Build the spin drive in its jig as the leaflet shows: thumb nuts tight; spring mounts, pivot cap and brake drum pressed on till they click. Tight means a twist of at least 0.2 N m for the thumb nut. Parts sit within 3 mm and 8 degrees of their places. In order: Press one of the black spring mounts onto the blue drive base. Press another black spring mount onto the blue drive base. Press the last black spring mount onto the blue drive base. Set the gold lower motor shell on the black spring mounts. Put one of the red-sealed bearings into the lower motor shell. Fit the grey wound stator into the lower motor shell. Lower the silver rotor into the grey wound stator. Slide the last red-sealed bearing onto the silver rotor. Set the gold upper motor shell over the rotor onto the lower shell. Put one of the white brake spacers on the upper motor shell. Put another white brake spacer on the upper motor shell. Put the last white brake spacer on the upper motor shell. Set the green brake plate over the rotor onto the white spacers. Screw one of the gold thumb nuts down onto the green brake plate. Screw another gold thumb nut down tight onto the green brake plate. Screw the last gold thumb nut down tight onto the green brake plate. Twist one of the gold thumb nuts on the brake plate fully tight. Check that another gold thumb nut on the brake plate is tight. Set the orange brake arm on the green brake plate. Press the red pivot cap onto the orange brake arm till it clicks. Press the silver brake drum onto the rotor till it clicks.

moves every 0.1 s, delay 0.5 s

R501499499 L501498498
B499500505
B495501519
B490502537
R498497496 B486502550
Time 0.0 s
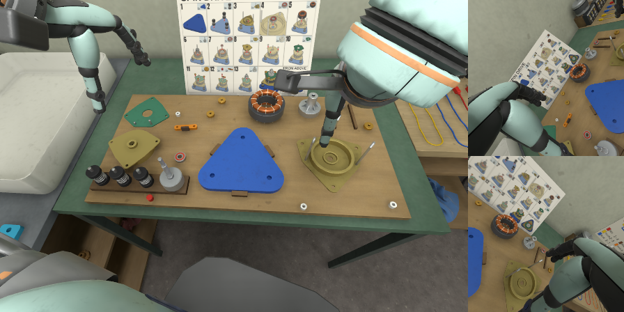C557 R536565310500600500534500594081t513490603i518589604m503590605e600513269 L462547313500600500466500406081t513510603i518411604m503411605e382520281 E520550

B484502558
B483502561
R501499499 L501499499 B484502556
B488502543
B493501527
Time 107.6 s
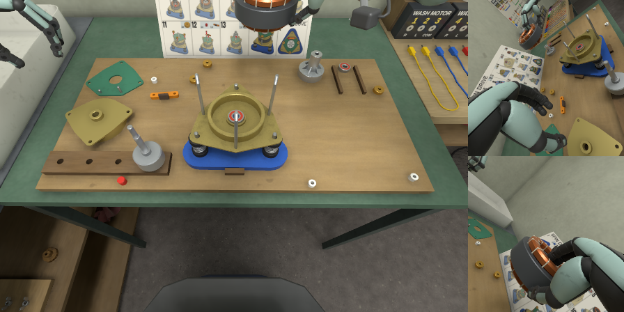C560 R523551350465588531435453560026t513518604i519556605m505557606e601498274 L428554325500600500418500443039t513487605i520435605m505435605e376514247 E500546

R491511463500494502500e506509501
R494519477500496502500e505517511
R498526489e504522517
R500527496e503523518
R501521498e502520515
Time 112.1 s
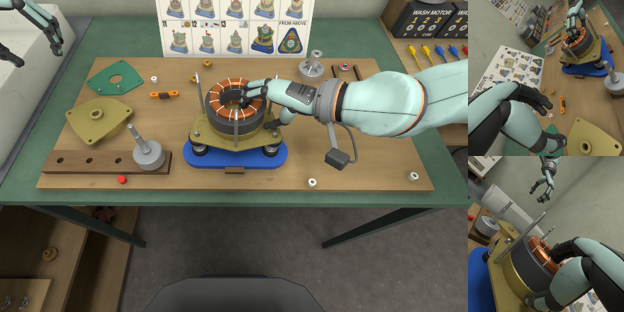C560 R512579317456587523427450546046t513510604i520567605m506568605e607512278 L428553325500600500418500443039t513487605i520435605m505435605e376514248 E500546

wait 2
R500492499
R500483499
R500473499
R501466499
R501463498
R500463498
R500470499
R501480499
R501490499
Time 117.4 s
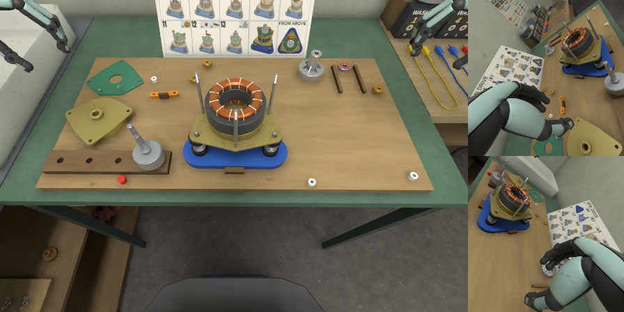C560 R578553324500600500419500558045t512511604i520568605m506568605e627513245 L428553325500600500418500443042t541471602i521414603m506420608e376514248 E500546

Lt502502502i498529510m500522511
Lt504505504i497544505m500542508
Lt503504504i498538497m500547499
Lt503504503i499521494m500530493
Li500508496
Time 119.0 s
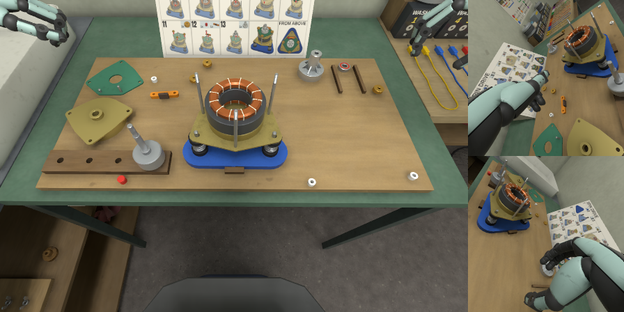C560 R578553324500600500419500558045t512511604i520568605m506568605e627513245 L428555326502600499421501439000t554420567i519433588m504429594e376514249 E500546

L533515493499483467500
L536509483497488462500
Re499500502 L538501472493494459500e499507503
L537494464489499457500e499507504
L534489457486504457500e500506505
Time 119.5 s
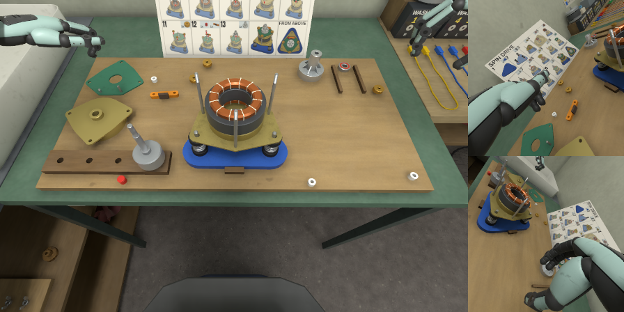C560 R578553324500600500419500558045t512511604i520568605m506568605e627513245 L437568333528596503456516411000t554420567i519433588m504429594e375517250 E500546

L528486455484508461500e500507505
L520483459484509466500e500504504
L513484465485510472500e501503505
L507486473488508479500e501502504
L504491483492506487500e501502504
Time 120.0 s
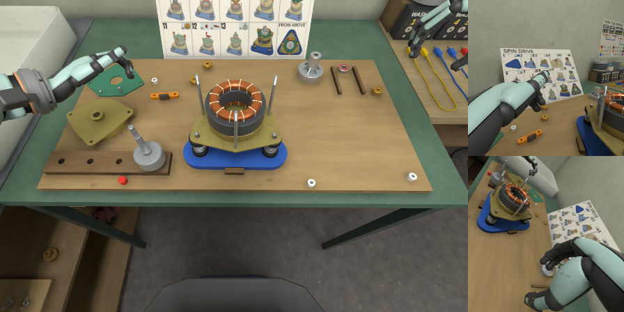C560 R578554324500600500419500558045t512511604i520568605m506568605e627514246 L458571323583556505490523403000t554420567i519433588m504429594e374521251 E500546

L502496492497503494500e501500505
Le501501504
hold
L499498499
L499498499i500504498m500505498
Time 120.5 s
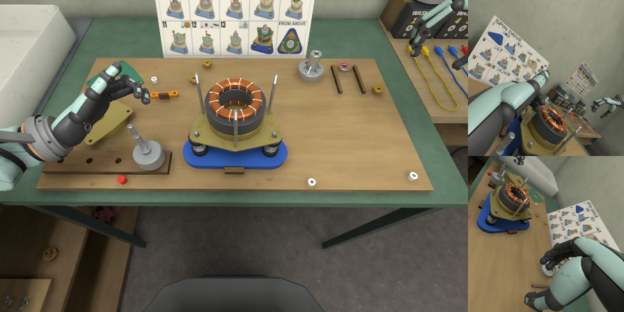C560 R578553324500600500419500558045t512511604i520568605m506568605e627514245 L468561302599499484484502401000t554420567i519433588m504429594e374522251 E500546

L500504499499500497500i500511494m500512493
L500510500499501494500m500512493
L500516500499500495500i499510493m500511493e505514519
Re498497502 L500520499i499504497m500504497
L499525499500500499500m500502498
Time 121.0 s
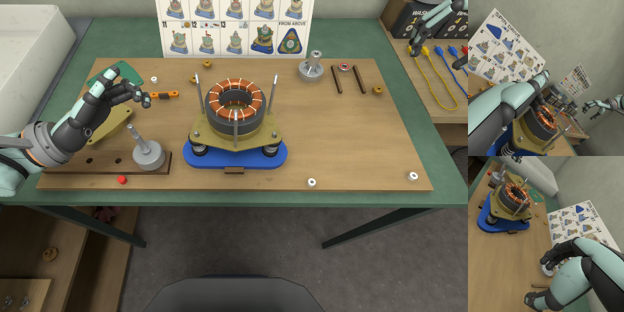C560 R578553324500600500419500558045t512511604i520568605m506568605e627514245 L468560300598494481481500402000t554420567i519433588m504429594e374523251 E500546

L499530499t498499500i500503498m500503497
L500527499t497498499i500504497m500504496
L500519499t496498499i500504496m500505496
L500510499t495498499i500504496m500504496
L500502499t502501500i500501498m500501499
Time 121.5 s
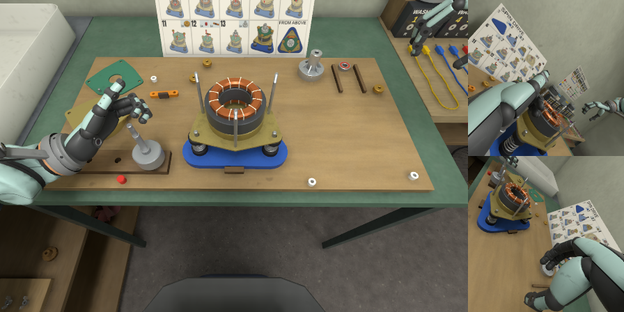C561 R578553324500600500419500558045t512511604i520568605m506568605e627513245 L468567300597487482481500402000t554420567i519446580m504444585e375527257 E500546

Lt504502501
Li500501497m500502497
Li500504491m500505490
L500499499i500505491
Li500500501m500506490
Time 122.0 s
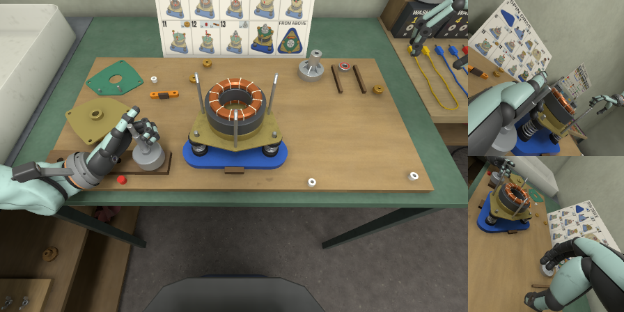C560 R578553324500600500419500558045t512511604i520568605m506568605e627513245 L468580301597486481481500402000t550418566i518450576m504449580e378534265 E500546

Lm500506490
Lm500505490
Li500500499m501500500
Lt499499500m500500499
Lt497499500i500502497m500500498
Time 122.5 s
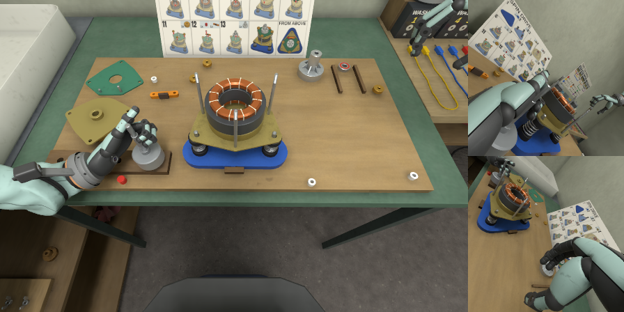C560 R578553324500600500419500558045t512511604i520568605m506568605e627513245 L468580301597487481481500402000t554420567i519454568m504453572e378534265 E500546

Lt496498499i500502496
Li500503495m500500496
Lt496498499i500502495m500500496
Li500502495m500500495
Li500502495m500500495
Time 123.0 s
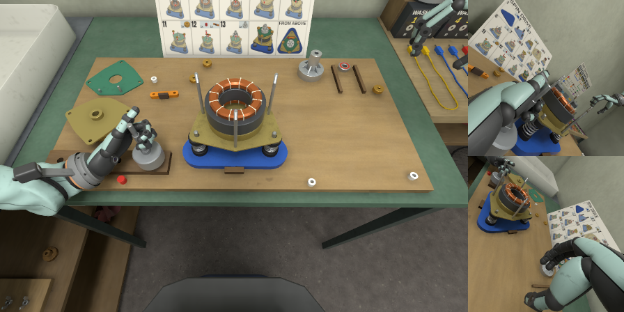C560 R578553324500600500419500558045t512511604i520568605m506568605e627513245 L468580301597487481481500402000t554420567i519453571m505458564e378534265 E500546

Li500501495m500499495
Li500501495m500499496
Li500501495m500499496
Li500500495m500499496
Li500500495m500499496
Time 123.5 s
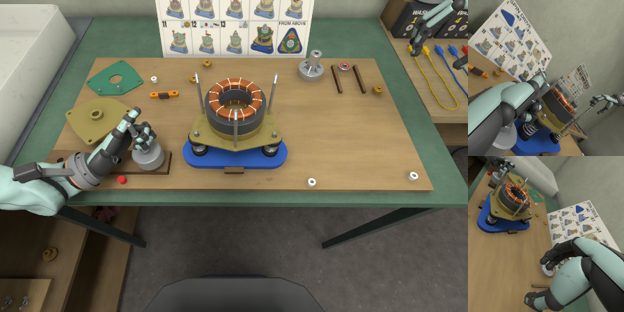C560 R578553324500600500419500558045t512511604i520568605m506568605e627513245 L468580301597487481481500402000t549417566i519456565m504458557e378534265 E500546

Lt502501501i500500496m500499495
Lt504502501i501500496
Lt506503501i501500496m500499495
Li501499496
L500499499i500499496m500498496
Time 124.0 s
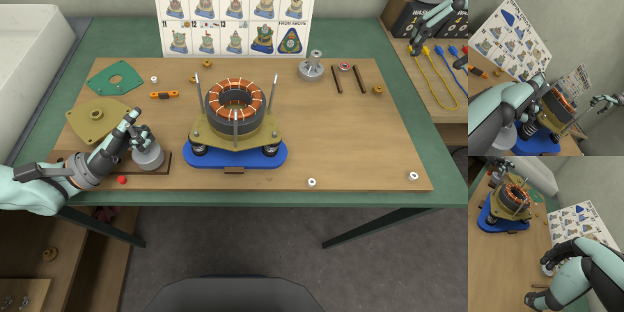C560 R578553324500600500419500558045t512511604i520568605m506568605e627513245 L468580301597487481481500402000t548417566i519458558m504459552e378534265 E500546

L502498500i500499496m500498496
L503498501i500499496m500498496
L503498501i500499496m500498496
L502498500m500498496
L502498500i500498497
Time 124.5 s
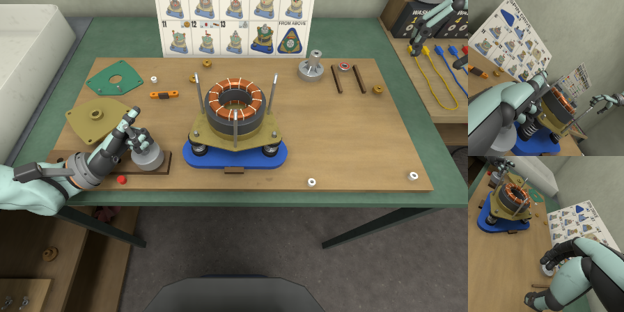C560 R578553324500600500419500558045t512511604i520568605m506568605e627513245 L468580301597487481481500402000t552418566i519460552m504460549e378534265 E500546

hold
hold
hold
hold
hold
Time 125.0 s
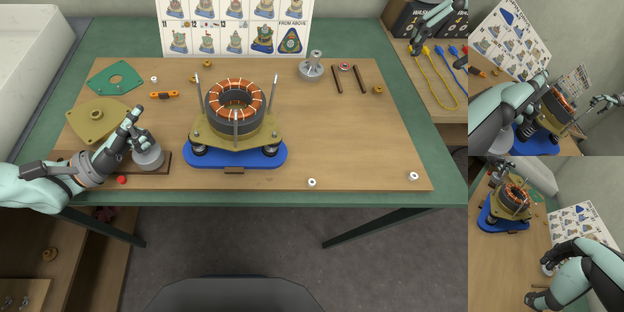C560 R578553324500600500419500558045t512511604i520568605m506568605e627513245 L470579301597486481481500402000t554419566i519461548m504462546e378535267 E500546

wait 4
L500491499
L500482499
L500473499500499501500
L500465500501498501500
L500456502501497500500
L499450506500496500500
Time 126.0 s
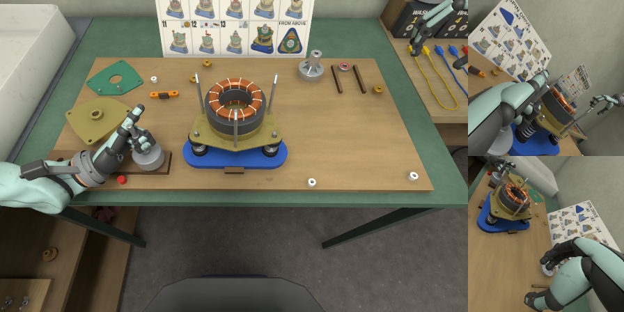C560 R578553324500600500419500558045t512511604i520568605m506568605e627513245 L470579301597486481481500402000t554419566i519461547m504462545e379535267 E500546

L499449513500495501500
L498451519501495501500
L498455526501494500500e503486495
L499460533500493500500
L501467539500492500500
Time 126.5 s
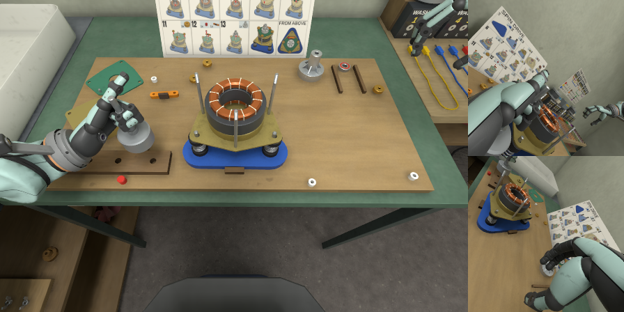C560 R578553324500600500419500558045t512511604i520568605m506568605e627513245 L470561303598486485485500401000t554419566i519461547m504462545e375527258 E500546

L503474544501491500500
L508482546501490501500
L515488544500490501500
L528493533500490500500e532484540
L541496519501490500500e539479540
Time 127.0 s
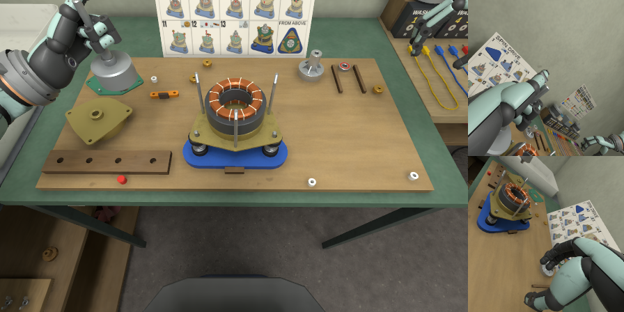C560 R578553324500600500419500558045t512511604i520568605m506568605e627513245 L470538318599486496495499400000t554419566i519461547m504462545e375518251 E500546

L548499500501490501500t498499500e543477535
L550501484500489501500t497499500
L548502475500489501500
L545504470500490502500t498499500
L542507469500491502500e556485522
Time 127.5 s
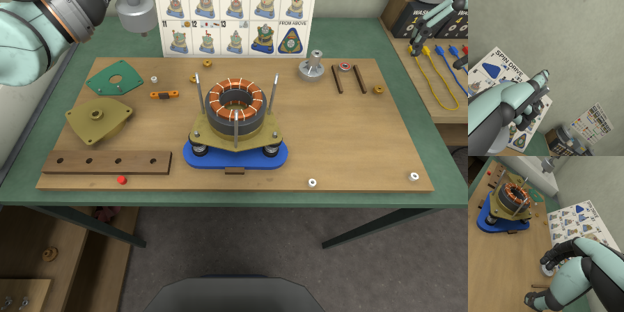C560 R578553324500600500419500558045t512511604i520568605m506568605e627513245 L479531340598485511511500401000t554419567i519461547m504462545e386512267 E500546

L537511471500492501500e558490520
L523519480499494500500t499500500e544503518
L510525490e527513516
L501523496500499501500t501501500e514516513
L498517498t502501501e508512509
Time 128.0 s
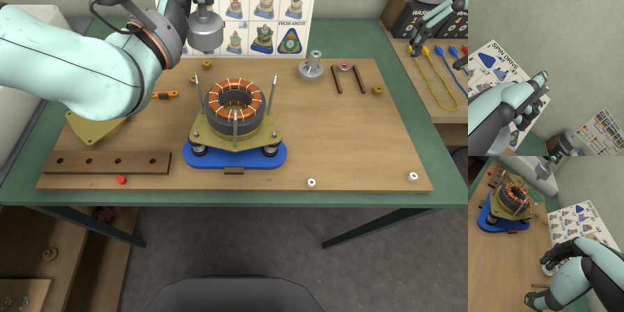C560 R578553324500600500419500558045t512511604i520568605m506568605e627513245 L505533331595486529529500404000t551418566i519461547m504462545e409501283 E500546

L499508498t504502501
L500501498
hold
L499498499500500502500
hold
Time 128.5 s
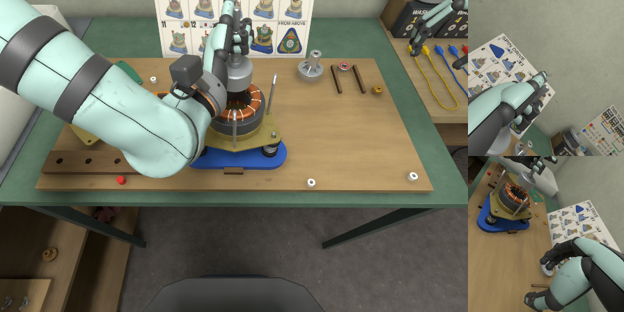C560 R577553324500600500419500558045t512511604i520568605m506568605e627513245 L513545324592486536536499407000t550418566i519461547m504462545e429503292 E500546

hold
hold
hold
hold
L498497498
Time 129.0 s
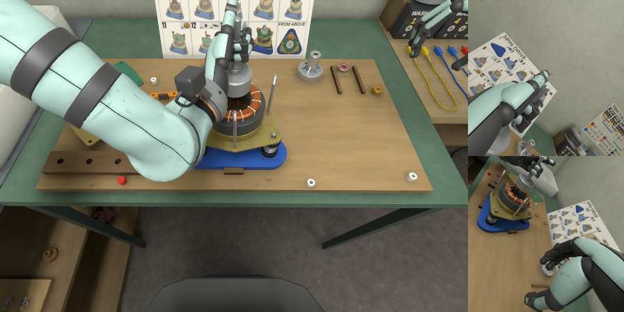C560 R577554324500600500419500558045t512511604i520568605m506568605e627513245 L514546324592487536536500407000t554419567i519461547m504462545e430505293 E500546

hold
hold
hold
L499502499499500497500
L499506500498500493500
L499506500498500495500
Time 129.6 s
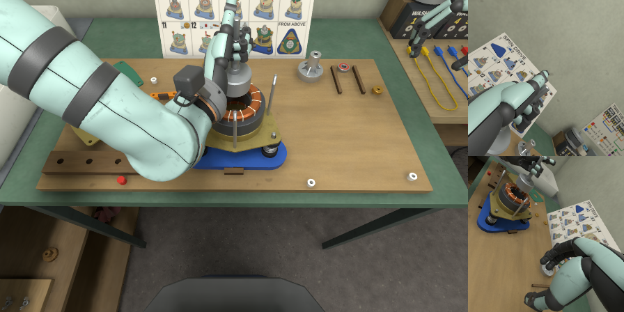C560 R577554324500600500419500558045t512511604i520568605m506568605e627513245 L513546324592487536536500407000t554419567i519461547m504462545e430505293 E500546

L498504499
L499501498
L499499498
hold
hold
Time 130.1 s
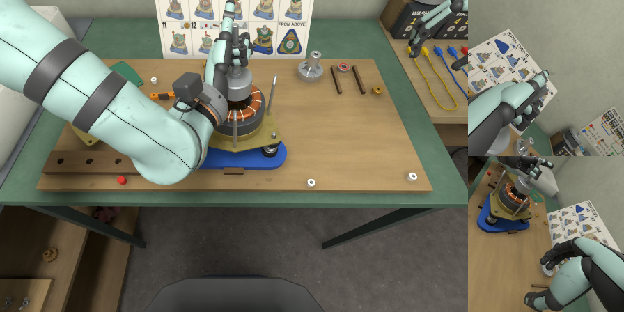C560 R577554324500600500419500558045t512511604i520568605m506568605e627513245 L513548325591481536536495407000t554419567i519461547m504462545e431508294 E500546

L498500499
L498504499
L498511498e506509504
L499516498e509512506
L499515499
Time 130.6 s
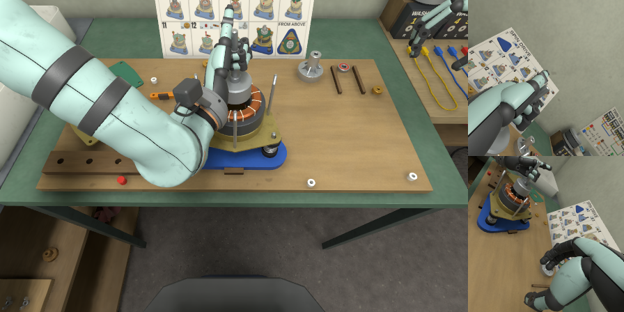C560 R577554324500600500419500558045t512511604i520568605m506568605e627513245 L513550325591481536536495407000t554419567i519461547m504462545e431510295 E500546

L499513499
L499510498
L499507498
L500503498
hold
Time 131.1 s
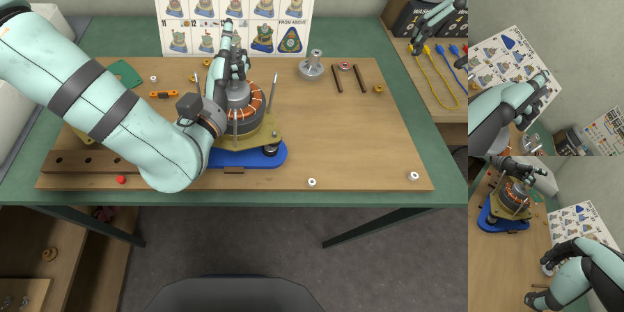C561 R577553323500600500419500558045t512511604i520568605m506568605e627513245 L513555324591481536536495407000t554420567i519461547m504462545e433512297 E500546

L499498498
hold
hold
L499500498
L499502499
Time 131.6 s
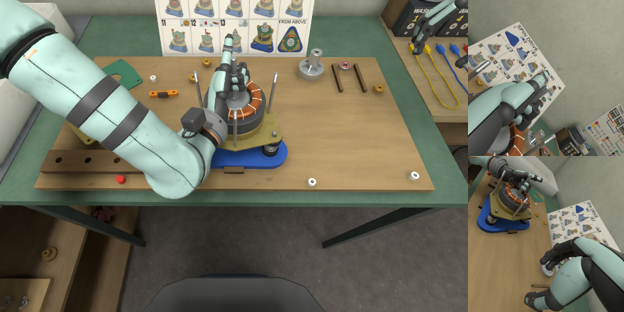C561 R577553323500600500419500558045t512511604i520568605m506568605e627513244 L513560324591481536536495407000t554420567i519461547m504462545e434518299 E500546

L499503499
L499503498500500500500i500498497m500498496
L499502498i500500503m500500504
L498501499500500500500i500496517m500497523e502500500
Li500488531m500487536
Li500486527m500483533
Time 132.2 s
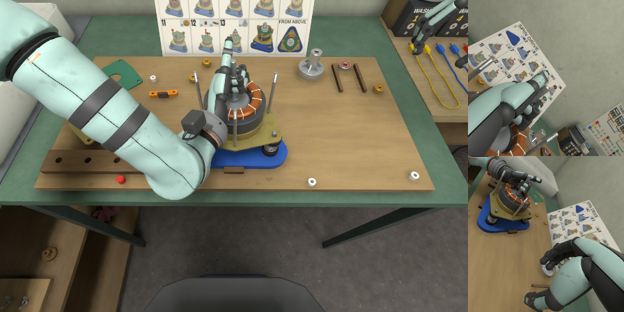C561 R577553323500600500419500558045t512511604i520568605m506568605e627513245 L513561324591481536536495407000t554420567i519461547m504462545e434519299 E500546

Li500484519m500486517
Li500491507m500491506
Li500497502m500497502
Li500501499
hold
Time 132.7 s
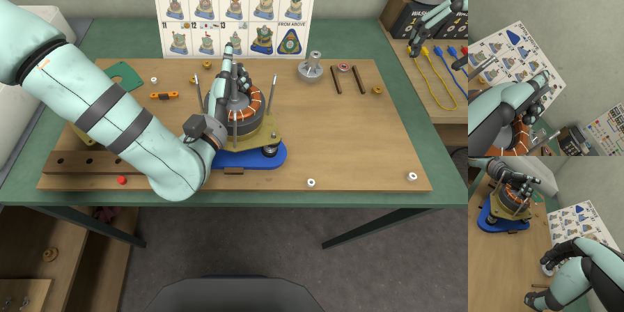C560 R577554324500600500419500558045t512511604i520568605m506568605e627513245 L512563325591481536536495407000t554420567i519458568m504458571e435520300 E500546

hold
L498499498
L498499496
L497499495
L497499495
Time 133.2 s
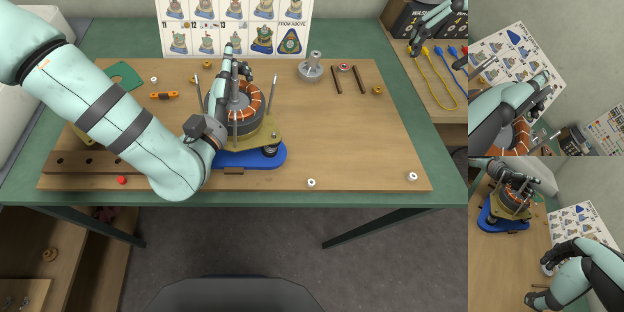C560 R577553324500600500419500558045t512511604i520568605m506568605e627513245 L513563325591481536536495407000t554420567i519447579m504446583e435520300 E500546

L497499496
L497499496
hold
hold
hold
L499492499
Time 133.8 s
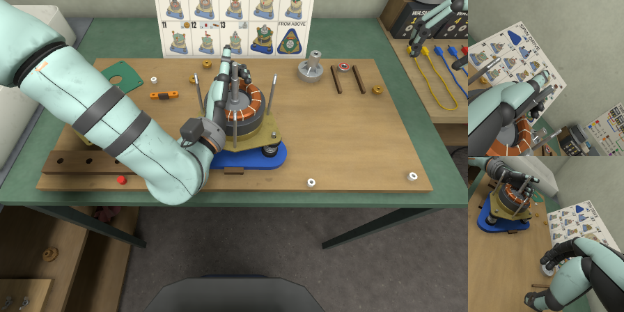C560 R577553324500600500419500558045t512511604i520568605m506568605e627513245 L512564323591481536536495407000t554420567i519447579m504446583e435520300 E500546

L499484499
L499476498e496481493
L499469498e493475490
Re499500503 L499465498e489475488
L499466498e489476487
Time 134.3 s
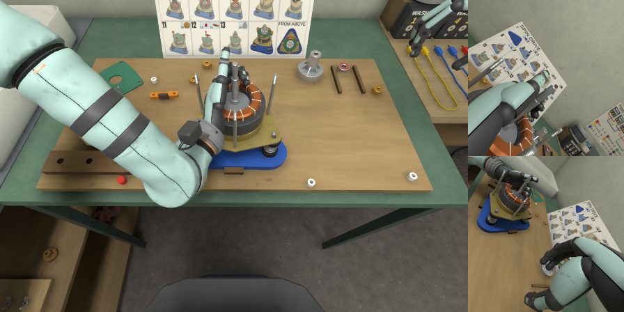C560 R577553324500600500419500558045t512511604i520568605m506568605e627513245 L511563323591481536536495407000t554420567i519447579m504446583e434521300 E500546

L499475499
L500481500
L499490499
L499495498
hold
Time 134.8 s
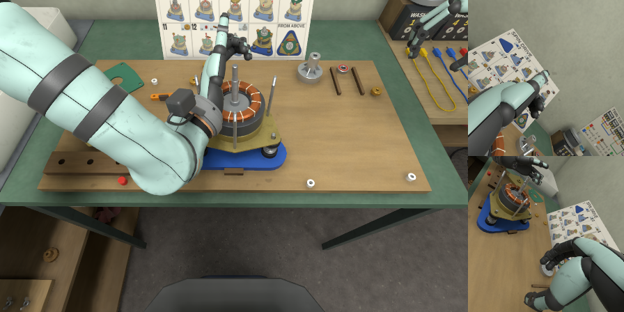C560 R577554324500600500419500558045t512511604i520568605m506568605e627513245 L511549323591481536536495407000t554420567i519447579m504446583e431509296 E500546

hold
hold
hold
hold
L499499499
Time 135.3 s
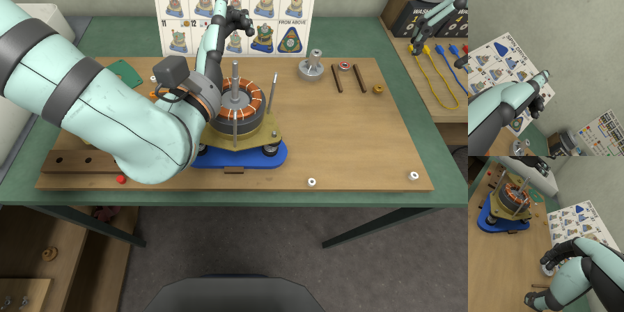C561 R577553324500600500419500558045t512511604i520568605m506568605e627513245 L511542322591481536536495407000t554420567i519447579m504446583e428503291 E500546

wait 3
L499498499501500501500
L500496500502502503500
L502494502504503505500
L502493503506504508500e488501498
L503492504508506511500e482503497
L502491506509508514500e480499493
L500492507510508517500e478499491
L497492508512509520500e475499489
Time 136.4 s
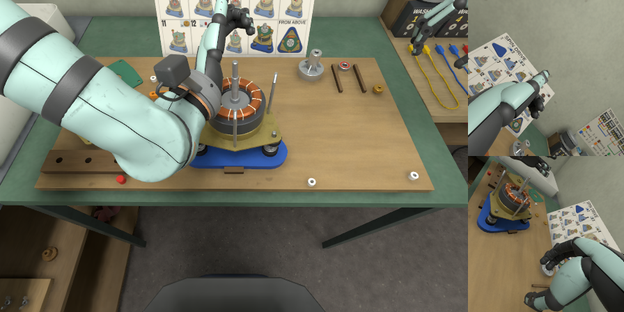C561 R577553324500600500419500558045t512511604i520568605m506568605e627513245 L512541323592482535535497406000t554420567i519447579m504446583e427503291 E500546

L493494508513510523500e471501487
L487496509514510525500e472503486
L481499509514510527500e470504484
L473501510514510528500e470503481
L466504509513511529500e470504479
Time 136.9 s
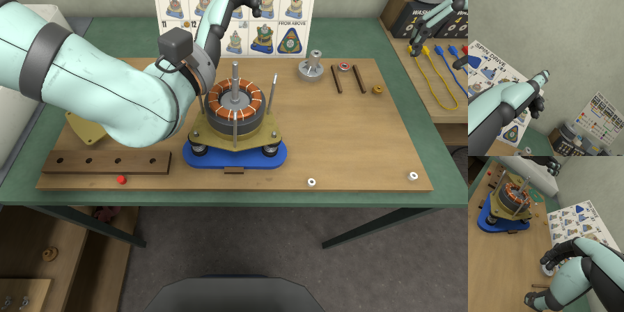C560 R578553324500600500419500558045t512511604i520568605m506568605e627513245 L514539326598500522522518404000t554420567i519447579m504446583e418503288 E500546

L458506508511511530500e471506478
L450508506510510531500
L444509503508510530500e474507476
L440510500506510529500e476508476
L438510497504510528500e480509478
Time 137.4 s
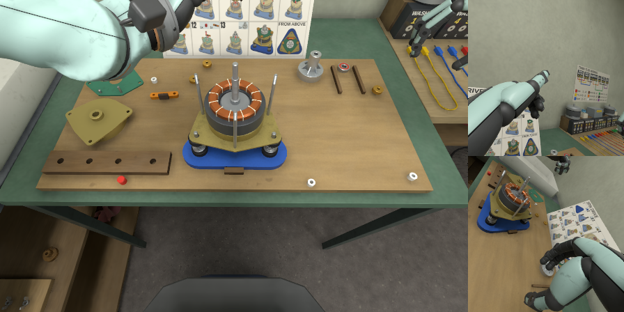C560 R578553324500600500419500558045t512511604i520568605m506568605e627513245 L506540331590542509488545412000t554420567i519447579m504446583e403503279 E500546

L436509495503509527500e482509479
L437508492501509525500
L440506489500509522500
L446505487499508519500
L453504487498506517500
